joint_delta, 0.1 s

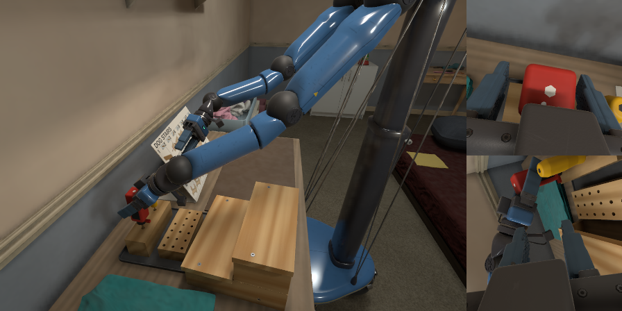R joints -35 44 35 54 -39 22, 625 299 275, 28 81 -51, -16 -48 -86, 40. L joints 29 38 34 43 -34 -58, 730 480 184, 77 -1 -64, -1 -100 0, 80. Torso joints 834. Base. Camera 332 958 681, 15 -84 -52, -98 -18 0

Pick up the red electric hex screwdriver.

R500500501500500501500 L503477549476478528500 B500500500
